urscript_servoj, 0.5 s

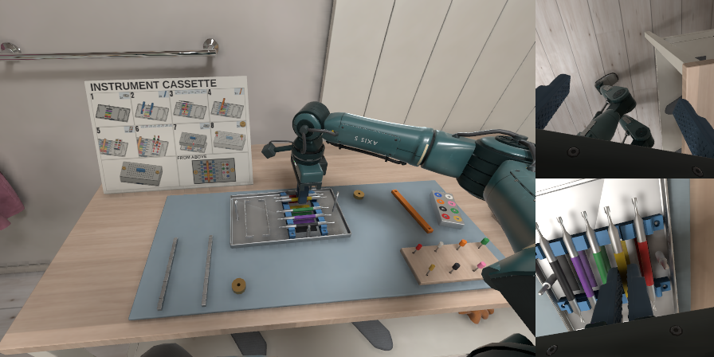R joints 71 49 -76 92 -102 90 -34, 495 -266 871, 0 0 -100, 97 -25 0, 8. L joints 114 101 -102 127 -87 102 -101, 287 423 982, 0 1 -100, 79 -62 0, 110. Torso joints 372. Base. Camera 109 -30 1309, 71 -27 -65, -35 -94 0
servoj([1.2436, 0.8590, -1.3243, 1.6104, -1.7827, 1.5704, -0.5979]) # right
rq_move(237) # right
servoj([1.9928, 1.7604, -1.7855, 2.2193, -1.5216, 1.7772, -1.7661]) # left
rq_move(0) # left
set_torso([0.372])
set_base([0.000, 0.000, 0.0000])

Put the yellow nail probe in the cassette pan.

servoj([1.2148, 0.8537, -1.3363, 1.5934, -1.8031, 1.5344, -0.6068]) # right
rq_move(255) # right
servoj([1.9922, 1.7575, -1.7864, 2.2178, -1.5216, 1.7764, -1.7649]) # left
